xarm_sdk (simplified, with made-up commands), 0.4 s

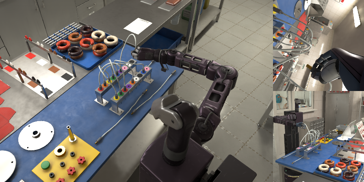R 585 -369 322, 95 -16 -26, 21 95 21, 10, tips 14 27 104, 21 50 105, 6 50 105, -9 36 47, -18 35 43. Base. Camera -114 313 1077, 49 -48 -73, -70 -71 0
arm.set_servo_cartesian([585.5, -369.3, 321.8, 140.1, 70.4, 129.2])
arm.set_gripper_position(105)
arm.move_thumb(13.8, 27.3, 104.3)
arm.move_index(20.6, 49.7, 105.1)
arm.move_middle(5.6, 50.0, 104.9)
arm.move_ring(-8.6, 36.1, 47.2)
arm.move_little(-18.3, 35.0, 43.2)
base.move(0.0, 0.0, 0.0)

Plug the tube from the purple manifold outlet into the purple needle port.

arm.set_servo_cartesian([568.3, -359.8, 303.5, 173.0, 61.1, 177.6])
arm.set_gripper_position(0)
arm.move_thumb(16.9, 51.4, 94.3)
arm.move_index(18.1, 37.8, 100.7)
arm.move_middle(4.6, 38.4, 99.0)
arm.move_ring(-8.9, 35.5, 46.7)
arm.move_little(-17.8, 34.2, 42.9)
